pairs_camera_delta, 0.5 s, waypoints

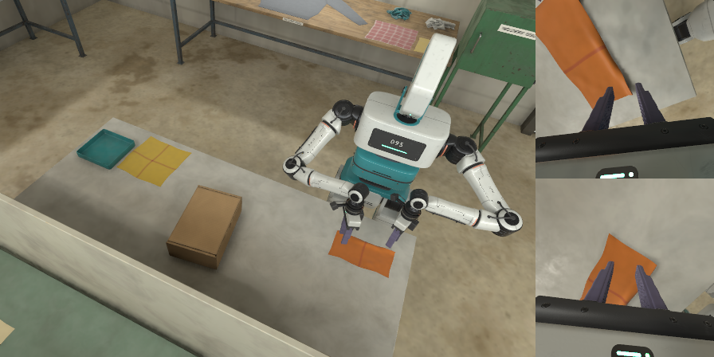R 319 244 1486, -8 74 67, 2 -67 74, 42. L 525 264 1486, -14 72 68, 69 -42 59, 42. Base. Camera 1327, 7 -65 -75

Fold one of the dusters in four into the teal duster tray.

R: position x=+15 y=+37 z=-40 rotation rx=+7.7 ry=-20.5 rz=-24.2 | L: position x=-33 y=-14 z=+1 rotation rx=-0.3 ry=+24.7 rz=+21.3 | base forward=+0 left=+0 turn_left=+0.0
